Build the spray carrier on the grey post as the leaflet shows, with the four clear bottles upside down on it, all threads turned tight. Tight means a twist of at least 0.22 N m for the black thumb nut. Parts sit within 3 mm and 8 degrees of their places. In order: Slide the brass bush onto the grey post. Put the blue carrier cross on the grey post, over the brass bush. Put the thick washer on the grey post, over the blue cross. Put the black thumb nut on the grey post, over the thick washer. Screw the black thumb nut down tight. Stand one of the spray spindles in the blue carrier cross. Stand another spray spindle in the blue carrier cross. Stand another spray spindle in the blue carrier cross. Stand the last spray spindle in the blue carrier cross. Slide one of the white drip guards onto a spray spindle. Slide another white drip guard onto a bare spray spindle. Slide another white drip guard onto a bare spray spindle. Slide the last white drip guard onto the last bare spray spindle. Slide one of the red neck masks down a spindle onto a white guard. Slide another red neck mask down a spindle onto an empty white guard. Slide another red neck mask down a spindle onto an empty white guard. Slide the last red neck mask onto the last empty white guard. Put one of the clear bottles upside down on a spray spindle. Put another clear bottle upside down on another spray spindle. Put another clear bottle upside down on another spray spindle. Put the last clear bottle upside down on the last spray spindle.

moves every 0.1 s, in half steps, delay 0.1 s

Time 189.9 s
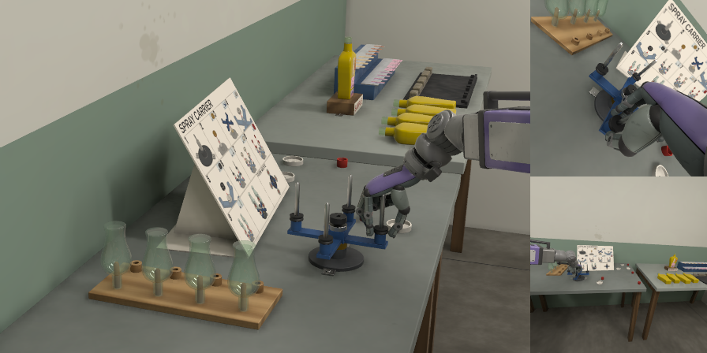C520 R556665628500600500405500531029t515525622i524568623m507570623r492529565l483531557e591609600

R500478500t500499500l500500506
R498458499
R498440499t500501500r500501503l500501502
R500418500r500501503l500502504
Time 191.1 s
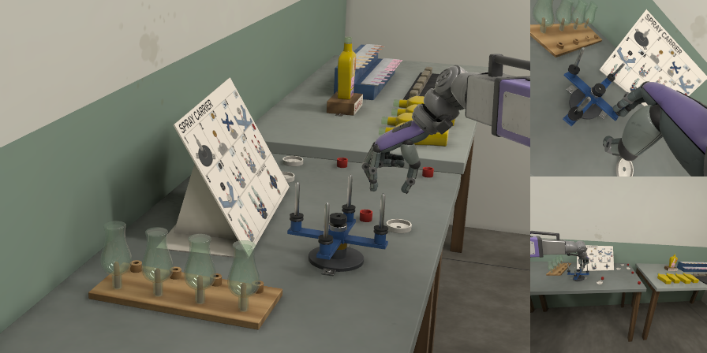C520 R562649646500600500403500524049t515516622i524580623m507580623r492531578l482532570e596597618

R537564594501490498500
R535560590501490498500
R533556584501492498500
R528548573500492500500
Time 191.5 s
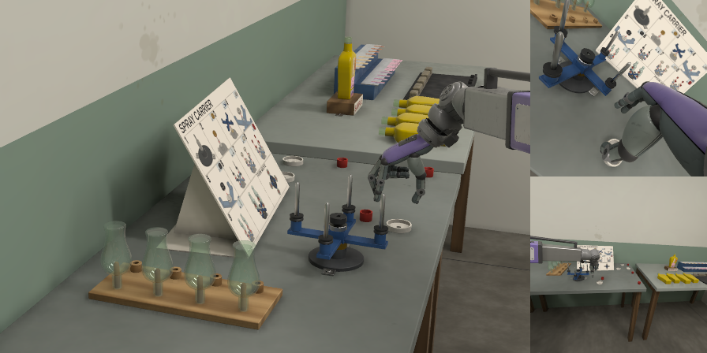C520 R569662664500600500402500518063t515509622i524586623m507586623r492531578l482532570e601607639

R522538558
R514522535
hold
hold
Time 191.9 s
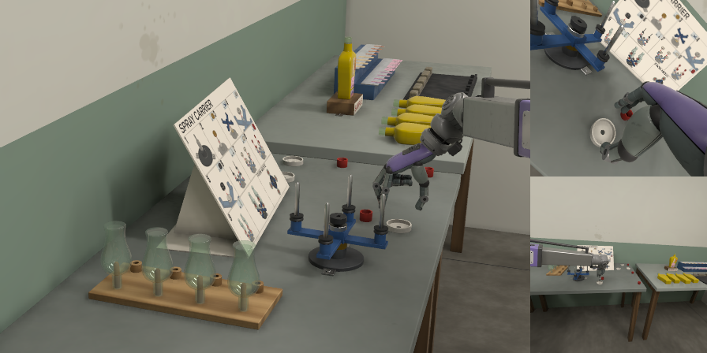C520 R573670676500600499401500514063t515509622i524586623m507586623r492531578l482532570e604615652

hold
hold
R498520499501498498500
R496542499
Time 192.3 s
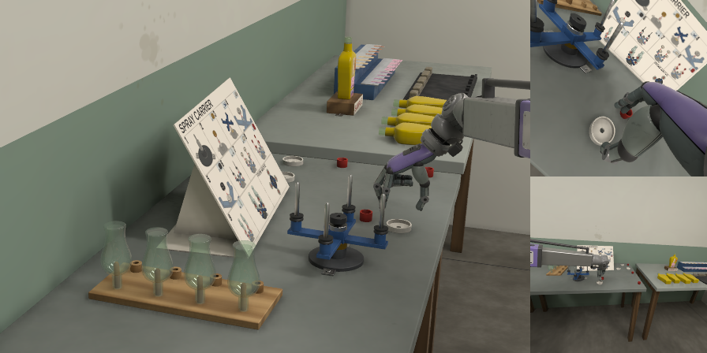C520 R573670677500600500401500514063t515509622i524586623m507586623r492531578l482532570e605615652

R496552499
R497546500t500503500i499503500m500498500
R498532499t500506500i499499500m500495500
R498518499
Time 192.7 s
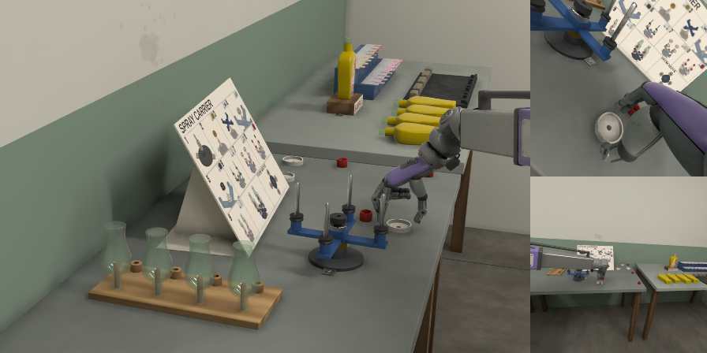C520 R573679677501600500401501513063t515509622i524587623m507586623r492531578l482532570e604622653

R500508497m500495500
Ri500498500m500494500
Ri500498500m500494500
Rm500494500
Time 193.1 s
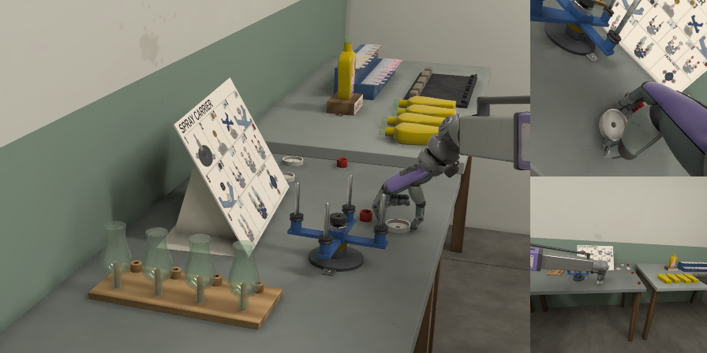C520 R572681677501600500401501513054t515514622i523585623m507580623r492531578l482532570e604624653

R500498500t500497500i500498500m500500499
hold
Ri500498500
hold
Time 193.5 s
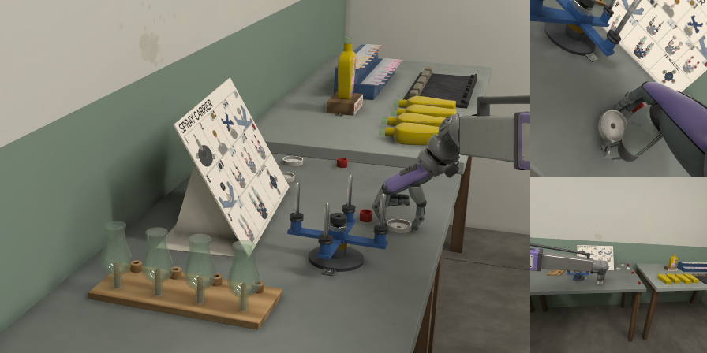C520 R573681677501600500401501513054t515512622i523583623m507578623r492531578l482532570e604624653

hold
Ri500499500
hold
hold
Ri501499500
hold
Ri500499500
Ri500499500
Ri500499500
hold
Ri500499500
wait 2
Rt501505499i500502499m500499500
Rt501511499i499500500m499496500r500499497l501500499
Rt500503500i500501500m500498501r499500500l500500501
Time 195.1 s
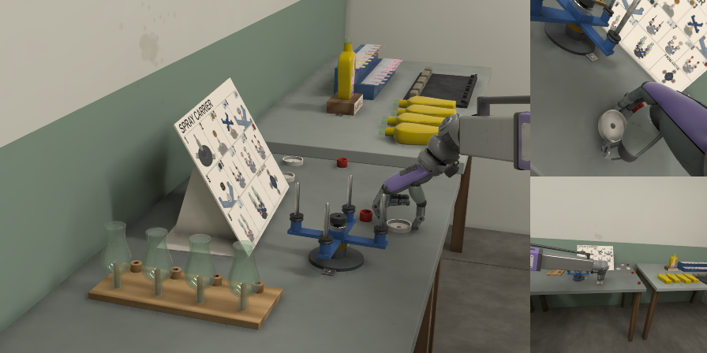C520 R573681677501600500401501513051t515513622i524580623m507579622r492531578l482532570e604624653

Rt500499500i500496500m500501500
hold
R501492498
R500480497t500505500i499500500m500497500l501500500
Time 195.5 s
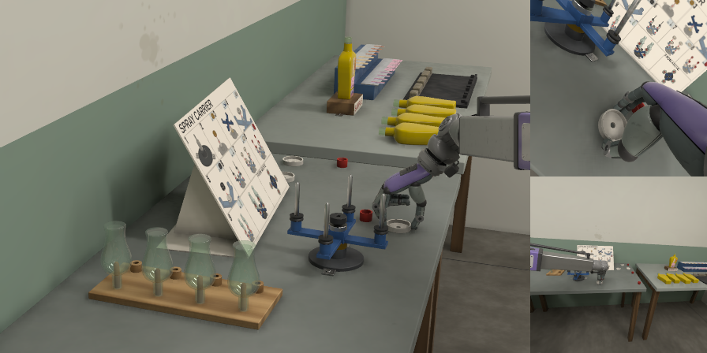C520 R572681677501600500401501513051t515513622i524578623m507579623r491531578l481532570e604624653

R500464497t501512498i499498500m500494499r501499496l501500497
R497450498t501517497i499495500m500491499l502499496
R495430496i500493499r501499496
R490414493i500491499m500491498r500499496l502500496
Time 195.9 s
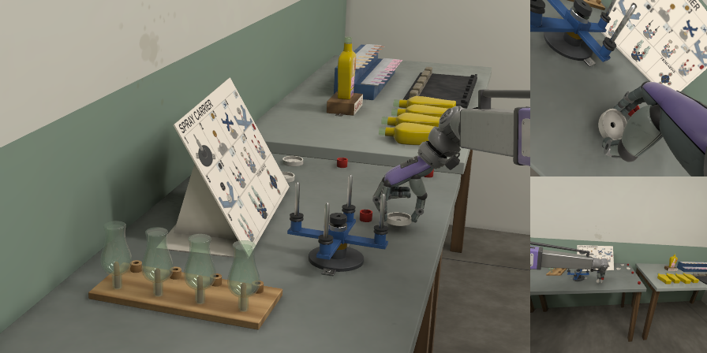C520 R572674677501600500401501513047t515516622i523579623m507578623r492530575l482532567e603617652

R484402488r500499496l502500496
R475398484r500499496
R462398477t501515497r500499496l501499496
R450404471
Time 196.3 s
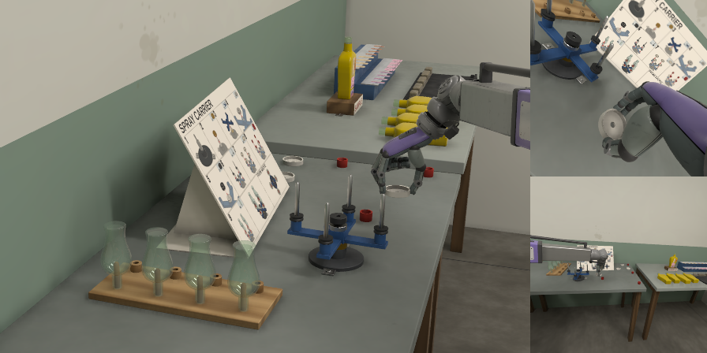C520 R569656674501600500401501513047t515516622i524578623m507577623r492529572l484531563e600600649

R434418462r500499496l500499496
R422436455r500499496
R411456449
R406472446r500500496l500501498
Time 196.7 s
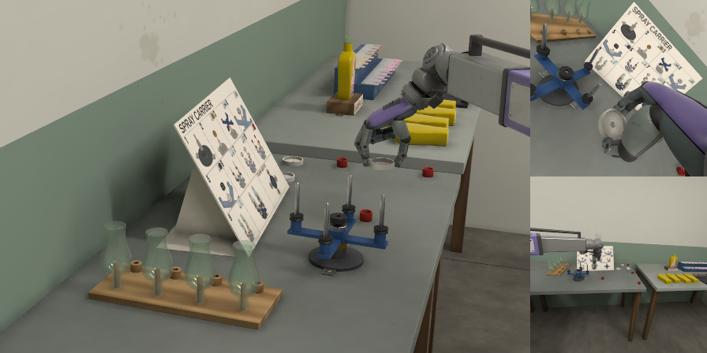C520 R558642668501600500401501513047t515516622i524578623m507577623r492528568l483530559e591591644

R401486442
R403494443
R403498443
R404498445500500503500r500501498
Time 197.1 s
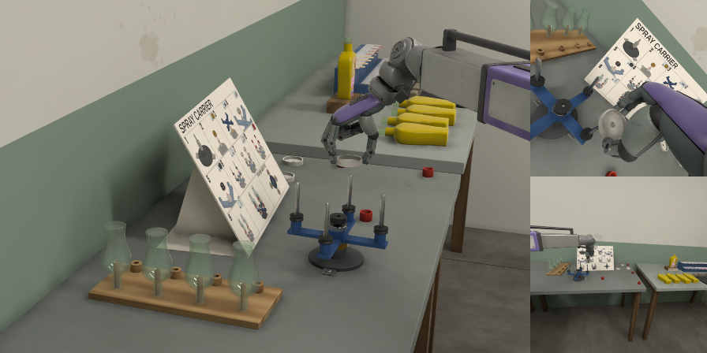C520 R540639657501600500401501513047t515516622i524578623m507577623r492528565l483531557e576588634

R410496447
R418496452
R436498463
R448498469
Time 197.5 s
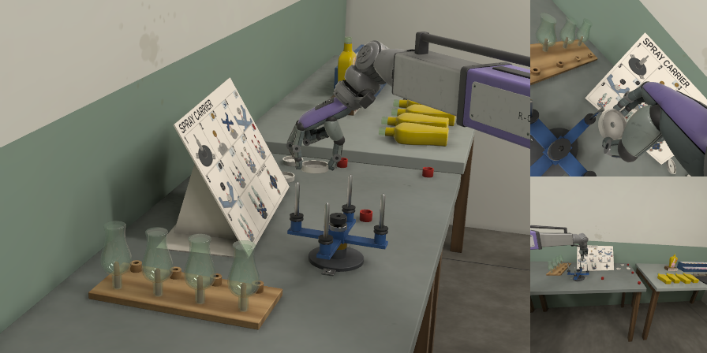C520 R520638646500600500401500513047t515516622i524578623m507577623r492529564l483531556e559587623

R470498480
R487498491
hold
hold
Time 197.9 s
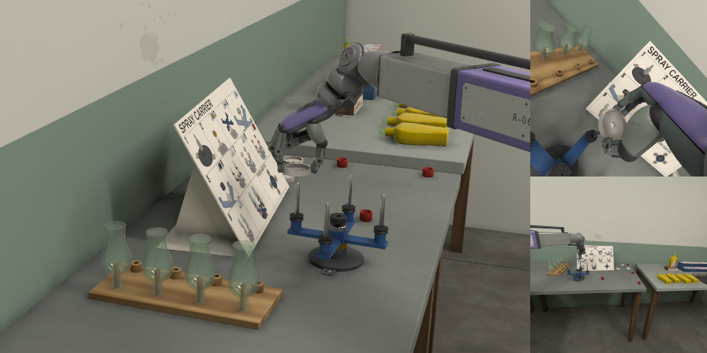C520 R515638643500600500401500513047t515516622i524578623m507577623r492529564l483531556e556587621

hold
hold
R503514500
R506530499
R506536499
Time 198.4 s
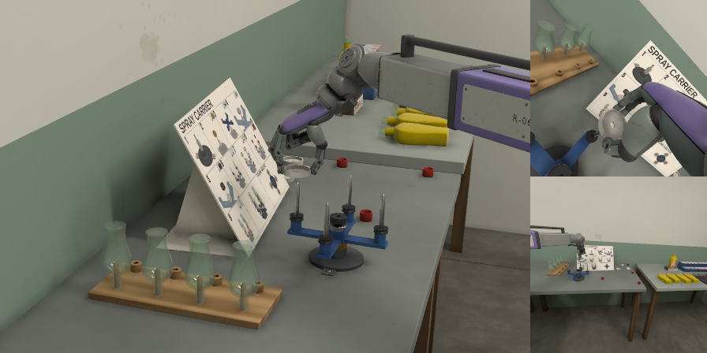C520 R515640643500600500401500513047t515516622i524578623m507577623r492529564l483531556e556588621

R503528500
R501524498
R501528498
R501536498
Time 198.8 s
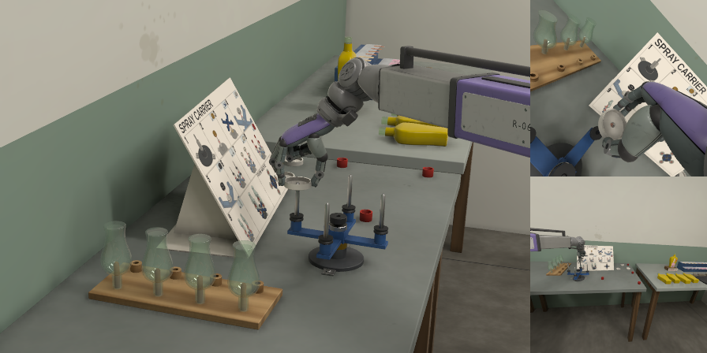C520 R516646643500600500401500513047t515516622i524578623m507577623r492529564l483531556e556593622

R500540500
R501544498
R501544498
R501540498
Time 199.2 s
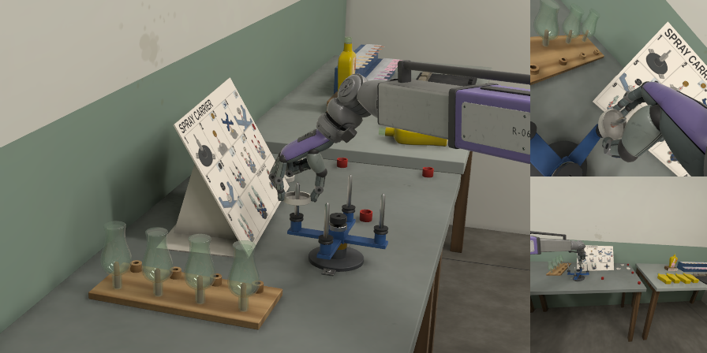C520 R516654643500600500401500513047t515516622i524578623m507577623r492529564l483531556e556600622

R501532498t501511498i499495500m499494499
R500522500t500504500i500498500m500498500
R500512500t500499500i500501500m500501500r500499500
Rr500500501
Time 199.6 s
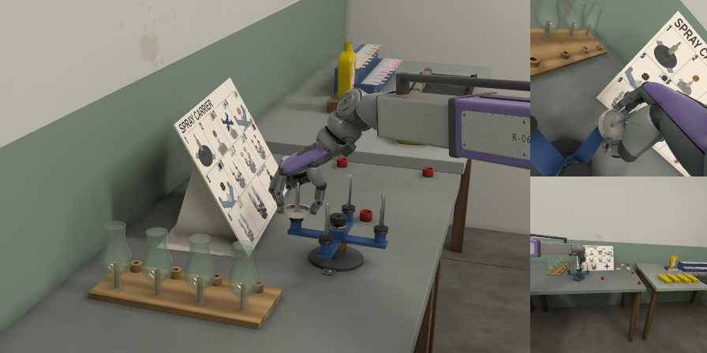C520 R516660643500600500401500513048t515515622i524578623m506578623r492529564l483531556e556606622

Rt500499500i500501500m500501500r500500499
Ri500501500m500501500r500500499
Rt500497500i500503500m500503500r500500499
Rt500493500i500507500m500507500r500500503l500499504
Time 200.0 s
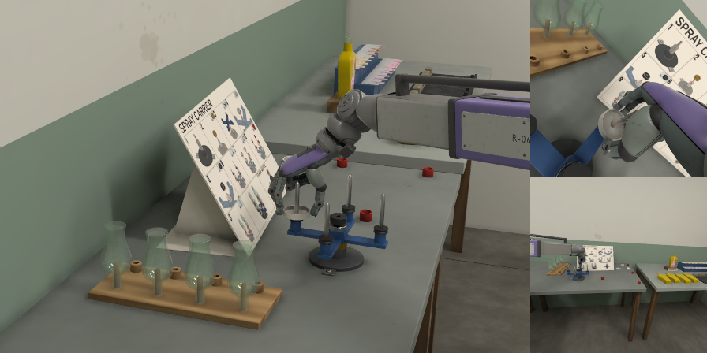C520 R516661643500600500401500513051t515514622i524580623m507579623r493529564l483531557e556607622

R501494498t500494500r500499505l499500505
R501484498t500497500m500505500r499502509l500500505
R501470498r499502507l500501509
R501452498r499502507l500501509
